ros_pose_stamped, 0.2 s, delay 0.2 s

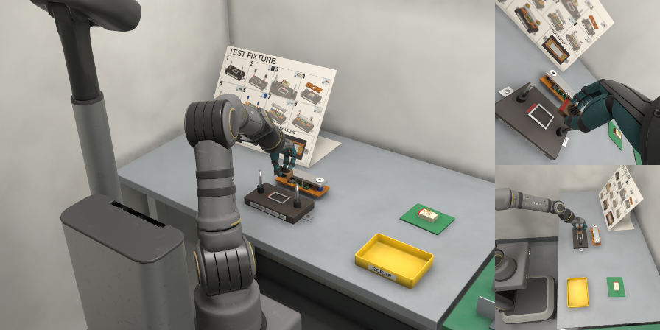R 512 188 126, 5 0 -100, 100 -2 5, 21, tips 13 22 104, 21 55 105, 5 56 105. Base. Camera -611 -636 952, 66 56 -50, 62 -78 -5
pose: {position: {x: 0.5119, y: 0.1878, z: 0.1256}, orientation: {x: 0.715, y: 0.699, z: 0.016, w: 0.016}}
gripper: {position: 0.0208}
thumb: {thumb_x: 0.0125, thumb_y: 0.0220, thumb_z: 0.1041}
index: {index_x: 0.0206, index_y: 0.0552, index_z: 0.1052}
middle: {middle_x: 0.0049, middle_y: 0.0557, middle_z: 0.1046}
base: {forward: 0.0000, left: 0.0000, turn_left: 0.000}

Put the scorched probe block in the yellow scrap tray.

pose: {position: {x: 0.4971, y: 0.0828, z: 0.1308}, orientation: {x: 0.726, y: 0.688, z: 0.013, w: 0.015}}
gripper: {position: 0.0059}
thumb: {thumb_x: 0.0143, thumb_y: 0.0397, thumb_z: 0.0985}
index: {index_x: 0.0192, index_y: 0.0453, index_z: 0.1024}
middle: {middle_x: 0.0046, middle_y: 0.0476, middle_z: 0.1017}
